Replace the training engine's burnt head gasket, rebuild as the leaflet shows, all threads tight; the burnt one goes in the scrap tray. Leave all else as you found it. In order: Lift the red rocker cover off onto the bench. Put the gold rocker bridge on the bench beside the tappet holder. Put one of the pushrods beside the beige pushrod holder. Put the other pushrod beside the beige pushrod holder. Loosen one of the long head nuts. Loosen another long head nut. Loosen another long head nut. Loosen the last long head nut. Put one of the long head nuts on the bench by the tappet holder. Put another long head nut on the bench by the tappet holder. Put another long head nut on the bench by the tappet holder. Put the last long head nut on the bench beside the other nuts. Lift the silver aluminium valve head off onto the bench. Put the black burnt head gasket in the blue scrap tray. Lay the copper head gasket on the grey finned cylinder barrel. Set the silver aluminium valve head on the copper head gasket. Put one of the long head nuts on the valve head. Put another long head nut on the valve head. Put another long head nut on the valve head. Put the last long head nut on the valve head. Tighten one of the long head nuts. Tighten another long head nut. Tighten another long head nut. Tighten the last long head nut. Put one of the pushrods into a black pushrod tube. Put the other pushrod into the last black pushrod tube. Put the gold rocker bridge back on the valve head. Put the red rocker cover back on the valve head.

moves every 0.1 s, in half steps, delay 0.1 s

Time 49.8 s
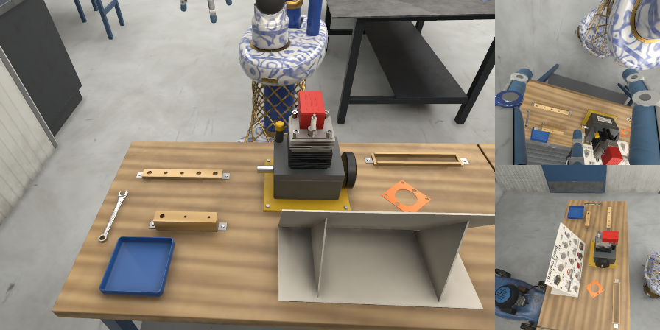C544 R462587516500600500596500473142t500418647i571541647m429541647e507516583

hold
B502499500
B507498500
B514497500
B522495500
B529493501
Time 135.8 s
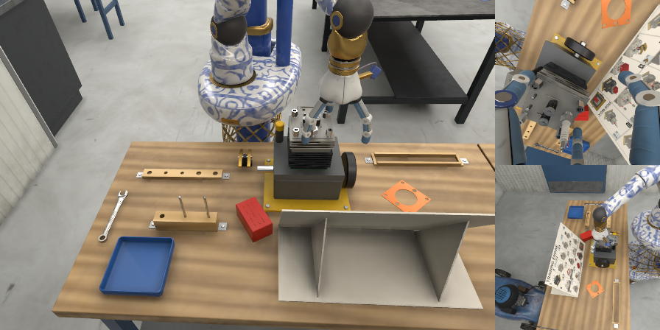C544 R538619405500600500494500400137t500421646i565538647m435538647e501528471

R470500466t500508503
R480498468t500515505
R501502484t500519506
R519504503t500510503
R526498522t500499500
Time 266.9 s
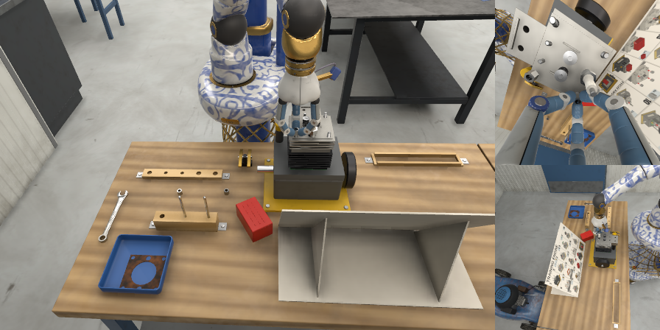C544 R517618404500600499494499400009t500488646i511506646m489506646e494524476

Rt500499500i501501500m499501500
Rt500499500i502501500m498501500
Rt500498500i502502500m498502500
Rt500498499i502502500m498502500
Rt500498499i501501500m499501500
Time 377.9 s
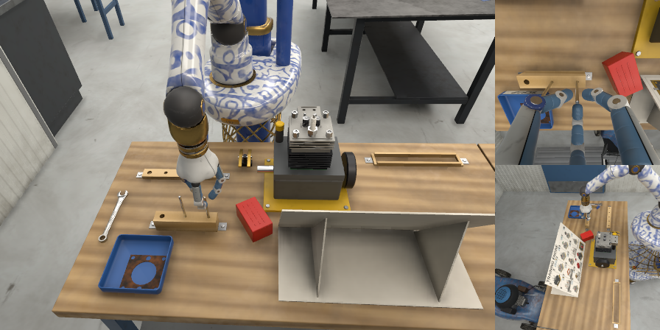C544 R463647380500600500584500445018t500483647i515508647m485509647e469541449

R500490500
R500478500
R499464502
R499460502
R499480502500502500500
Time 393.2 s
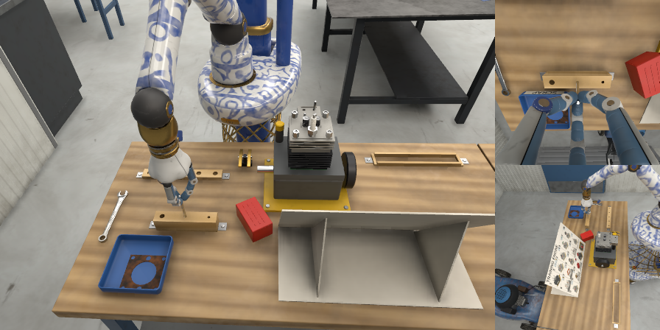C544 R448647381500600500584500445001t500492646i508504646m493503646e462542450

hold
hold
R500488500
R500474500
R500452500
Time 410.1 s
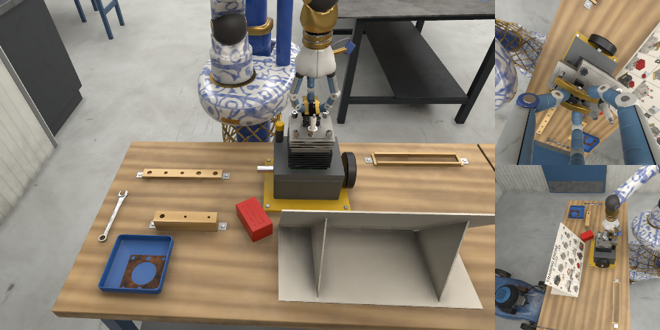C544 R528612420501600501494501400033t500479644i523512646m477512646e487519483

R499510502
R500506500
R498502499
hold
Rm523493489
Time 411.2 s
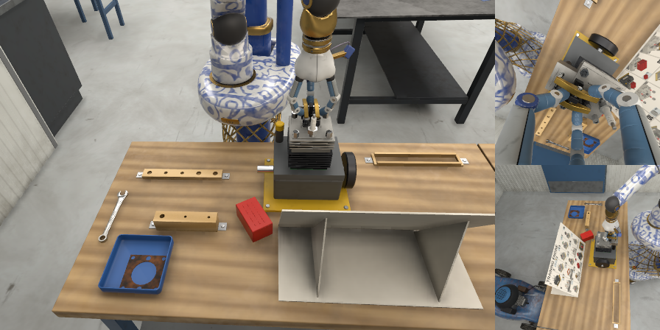C544 R528614420501600501494501400037t500478644i525513646m475513646e487519482

Rt500495500i503502500m497502500
Rt500492501i504503500m495503500
Rt500492501i503503500m497503500
Rt500495502
Rt500497501
Rm500500501
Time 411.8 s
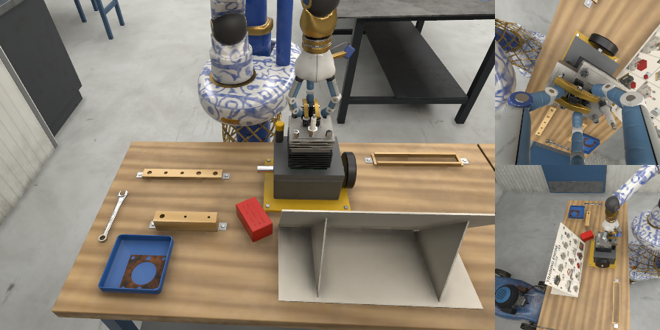C544 R528614420501600501494501400050t500468646i529517646m471517646e487519482

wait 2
R499490502
R497476501
R493460496
R487450487502496501500t500496500i502502500m497501499
R468456472501488503500t500491500i507504500m492504499
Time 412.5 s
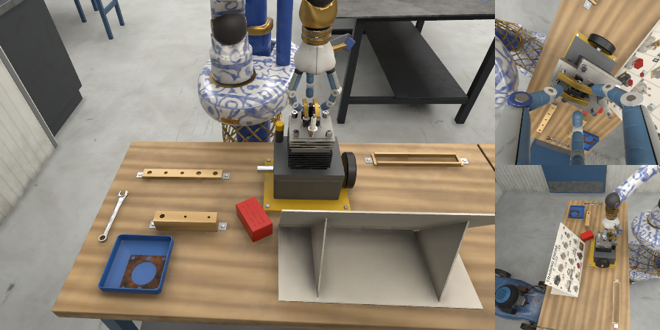C544 R527608419501600501495501400051t500467646i529517646m471517647e487519484

R450470455499480502500t500486500i512507500m488507500
R440482446499478502500
R441490447499478502500
R454498458499482502500
R466506471499486502500
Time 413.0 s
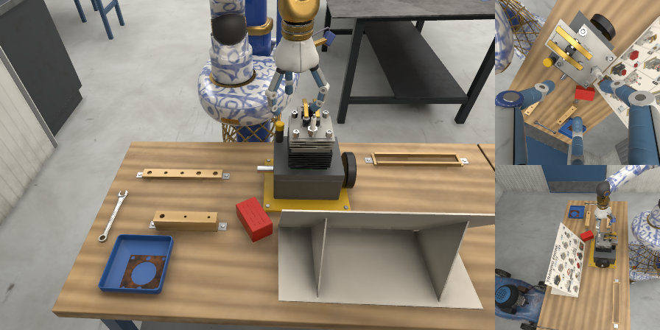C544 R514602407500600501512501401078t500453646i541524646m459523647e484520481

R472524477499490502500
R472544477498490499500
R466566471498488499500
R461582465500486500500
R459592464500484500500
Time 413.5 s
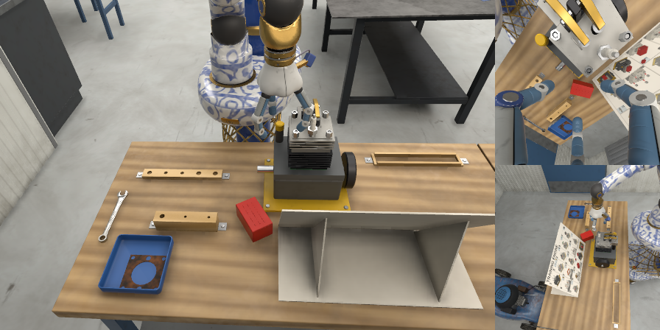C544 R506613400500600501523501403079t500452646i541524646m459524647e482522474

R459594464497484501500
R461596468497486501500
R461598468497486501500
R464598467498486499500
R463596469498488499500
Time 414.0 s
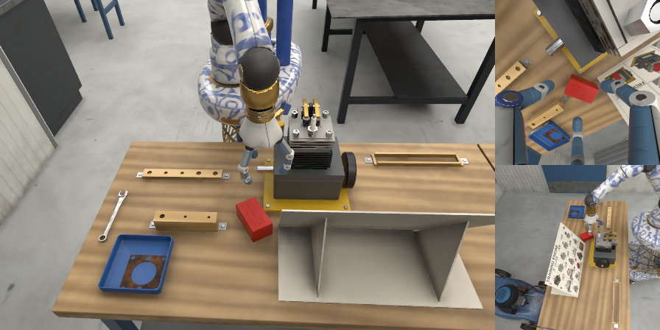C544 R496638391499600501536501407079t500452646i541524646m459524647e479531459

R468586472498490499500
R475572476497490501500
R482550483497492501500
R489530491
R495512497
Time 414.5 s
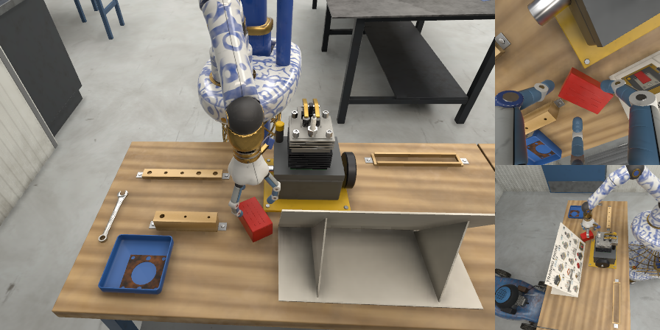C544 R489657385500600501544501410079t500452646i541524646m459524647e476542447

hold
hold
R501508498500498500500
R503520495t500503500i498499500m502499500
R503530495i496498500m504498500
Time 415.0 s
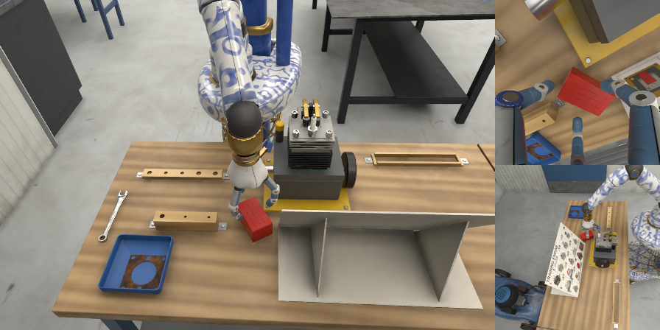C544 R489659385500600501545501411079t500452646i541524646m459524647e476544446

R502534497t500510499i487492498m513492498
R501532498t500502500i498499500m502499500
R500526500498500499500m498501500
R500514500t500497501i504503501
hold
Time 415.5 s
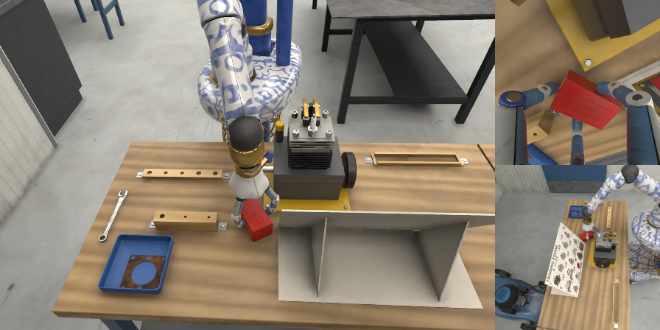C544 R489667384500600500545500411069t500457646i537521646m463521646e476548442

Ri501500500
Rt500505500i495497500m504498500
Ri491495500m508495500
Rt500505500i496498500m504498500
Rt500505500i500501500m500501500
Rt500505499i493497499m506497499
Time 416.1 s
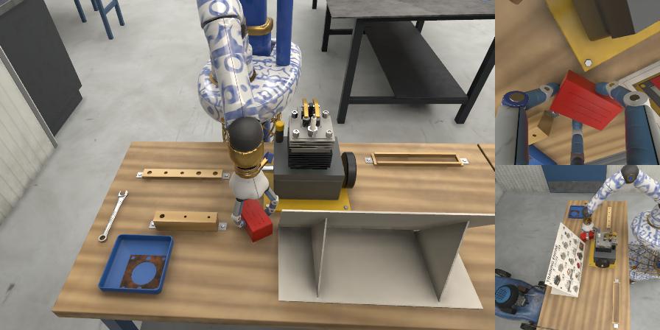C544 R489667384500600500545500411063t500460647i534520647m465520647e476548442

Rt500513496i482490494m518490494
Rt500519494i472483489m528484489
Rt500521493i471483487m529484488
Ri471485488
Rm528486489
Rt500519493i471486488
hold
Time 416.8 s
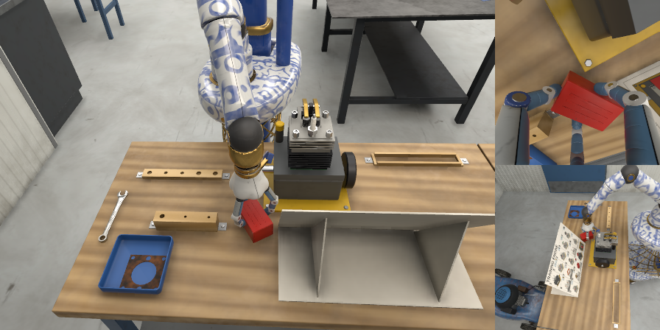C544 R489667384500600500545500411057t500465646i533518646m467518646e476548442

hold
R499488502
R499476502
R500456500
R502442501t500518494i471486488m529487489
R502444504
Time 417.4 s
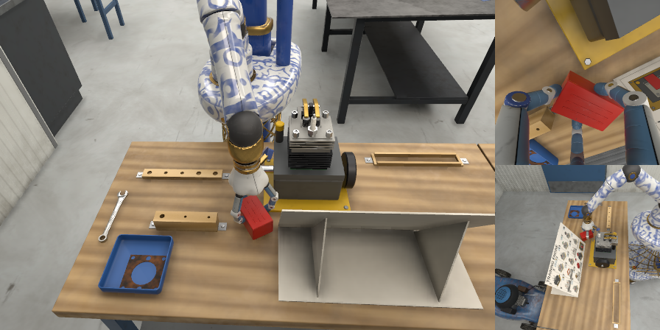C544 R489662384500600500545500411057t500465646i533518646m467518646e476546444

R504452508
R510452511502504501500
R516440515500506500500i470487488m529487488
R525424524500510500500
R530408531500512500500
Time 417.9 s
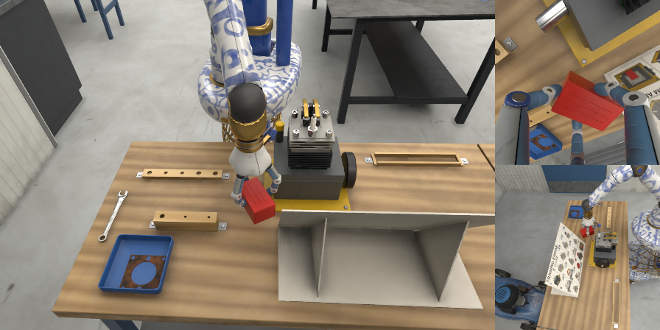C544 R491648386500600500543500410057t500465646i533518646m467518646e477538451

R532400535502512501500
R533398534502512501500
R533400534503512499500i470487488m530488488
R533404534503512499500
R528416530500512500500
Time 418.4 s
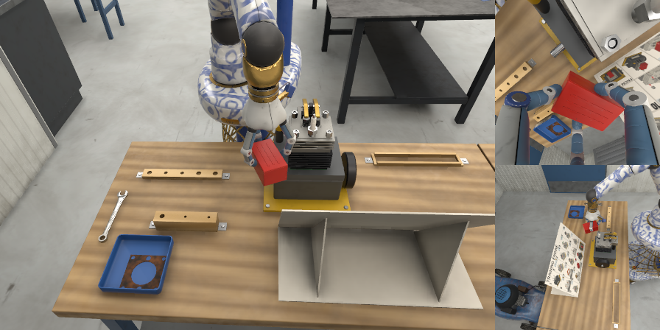C544 R499623395500600500533500406057t500465646i533518646m467518646e480526467

R524430525500510500500
R520450520503508499500
R521462519503506499500
R527462528502510501500i469488487m530488488
R537450539500514500500
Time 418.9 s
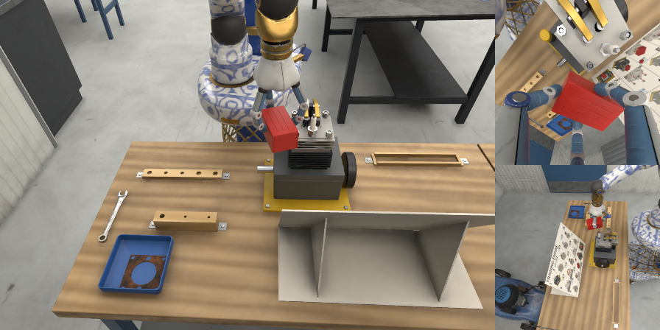C544 R506607401500600500525500403057t500465646i533518646m467519646e482521476

R550446555500520500500
R563448565500524500500
R568462568502524501500
R564476566503524499500
R551494553501520498500
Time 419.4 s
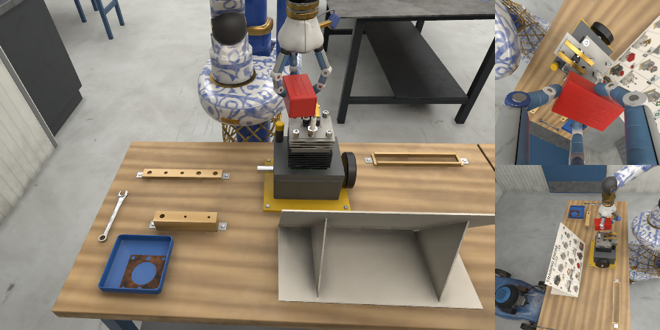C544 R519594415499600499507499400057t500465645i532519646m467519646e484518488

R536506540501514498500t500516495m531489488
R522522524500508500500
R513534513500504500500
R506534506i470489488
R502526501
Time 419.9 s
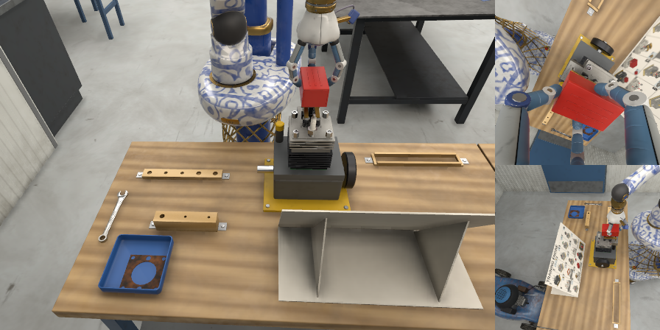C544 R529599425500600500495500400057t500465646i533519646m467519646e485517491

R500514500
hold
hold
hold
R499502502500502500500
R499504504497504501500
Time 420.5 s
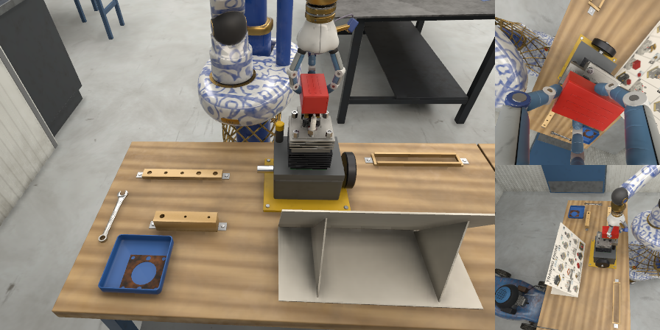C544 R529601425500600500495500400057t500466645i533519646m467519646e486517491

R500506507496504499500
R500508507
R499510504
R500512500t500515495i469489487m531490488
R500510500
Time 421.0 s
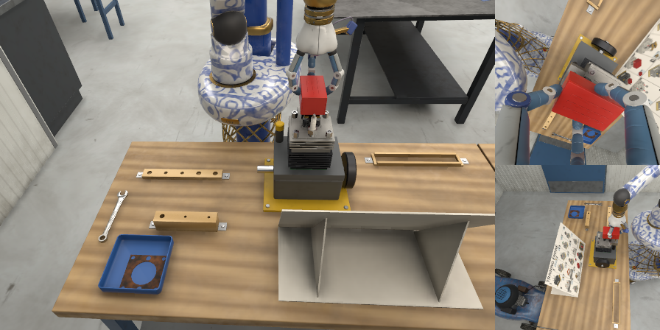C544 R529604426500600498493498400057t500466645i533519646m467519646e485517492

R500510500
R500510500
R500510500
R500510500
R499512502
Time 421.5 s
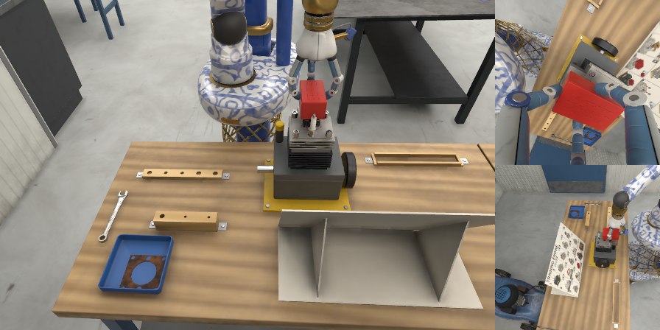C544 R529606426500600498493498400057t500466645i533519646m467519646e486517491

R499512502499500502500t500514496i469490488
R500510500
R500510500
R500510500
R500510500
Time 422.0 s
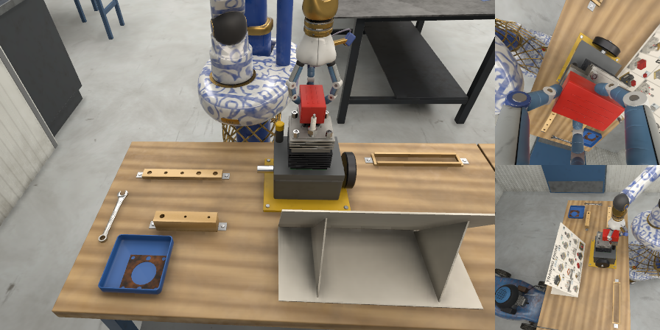C544 R529610426499600497493497400057t500466646i533519646m467519646e486517490

R500510500
R500512500
R500510500
R500506500
hold
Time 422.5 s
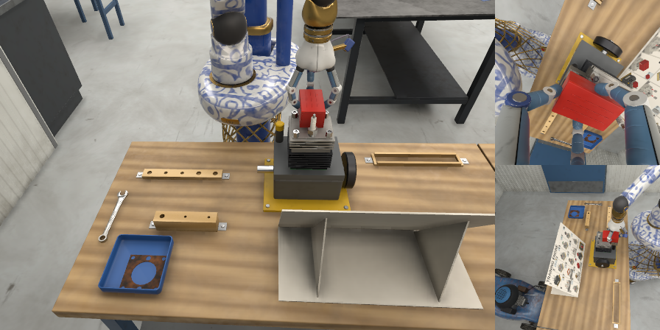C544 R529613426499600497493497400057t500466646i533519646m467519646e486517489

Rt500513496i468491487m531490488
hold
Rt500515495i462487482m537487483
R500502500t500518494i460484479m540485480
R500506500t500519494i459484479
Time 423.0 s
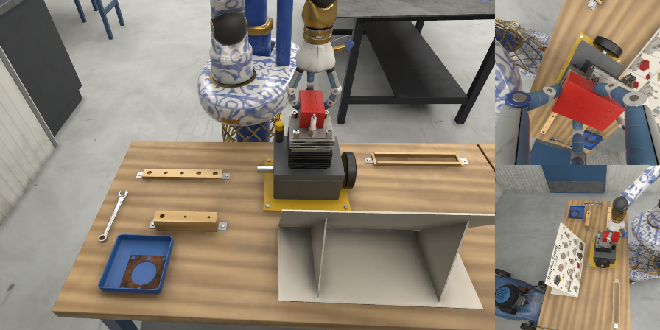C544 R529613426499600497493497400057t500466645i532519646m467519646e487517489

R500508500i460485480m539485481
R500510500i462486482m538486482
R498514499
R498516499
R498520499
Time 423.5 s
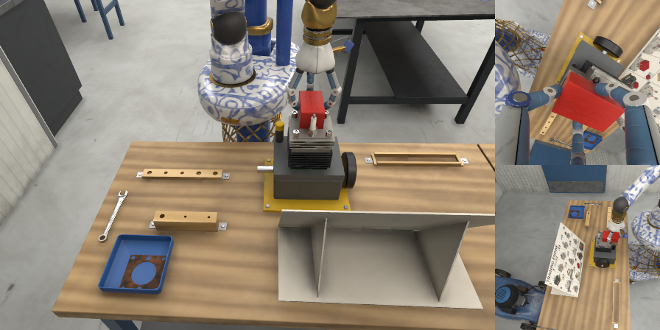C544 R529614426499600497493497400057t500466645i532519646m467519646e487517489

R500522500t500524490i466480483m534480483
hold
R498500499
R499494494500500500500
hold
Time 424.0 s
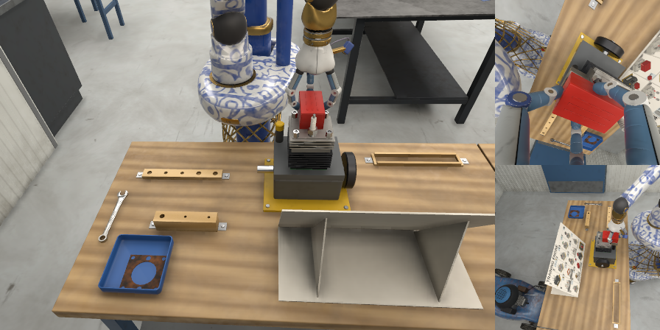C544 R529614427499600498493498400054t500468644i533516645m467516645e487518488

R499498497
hold
hold
R500500500500500500500
hold
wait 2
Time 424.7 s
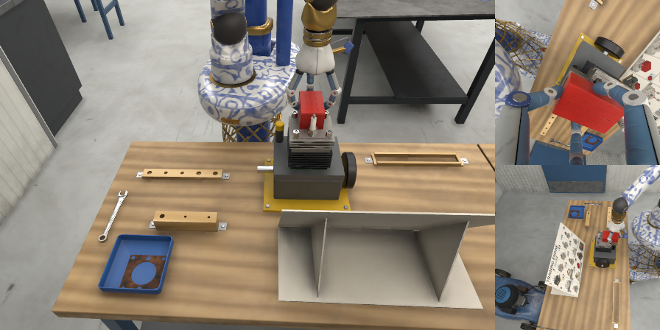C544 R529614427499600498493498400054t500468645i533516646m467516646e487518488

Rt500514496i478489493m522490493
Rt500502499i496498499m504498499
Rt500499500i501500500m499500500
Rt500499500i501501500m499500500
Rt500499500i501501500m499501500
Rt500498500i501501500m499501500
Rt500493501i504504500m496504500
Rt500492501i504505500m496505500
Ri502504501m498504501
Rt500497501m500502501
hold
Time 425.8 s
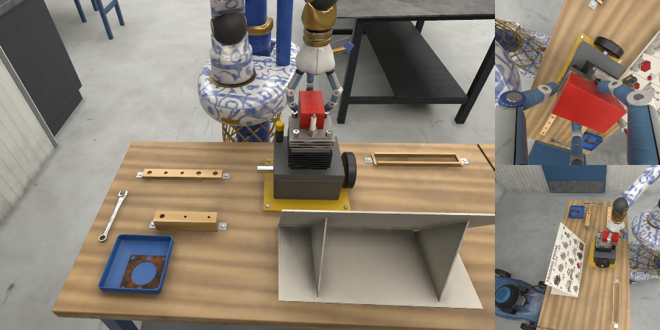C544 R529614426499600498493498400072t500457646i538522647m461522647e487518488

Rt500499501
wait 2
R498488499
R498472499
R495452504
R492438516t500497500i502502500m498502500
R479430539t500492500i507504500m493505500
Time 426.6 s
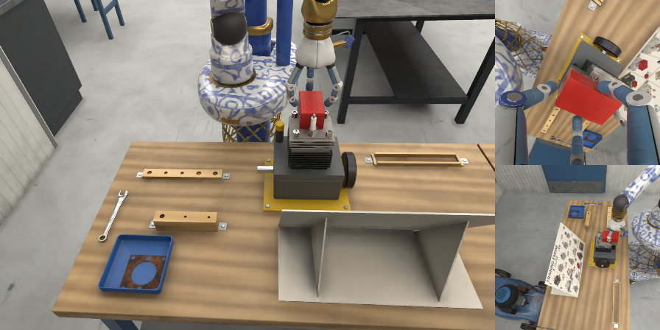C544 R528609427500600497493497400072t500456647i538522647m462522647e486517491

R468428560t500487500i512507500m489507500
R459428574t500484500i515508500m485508500
R458428575t500483500i516509500m484509500
R464434570t500482500i516509500m484509500
R469444558t500483500i516509500m484509500
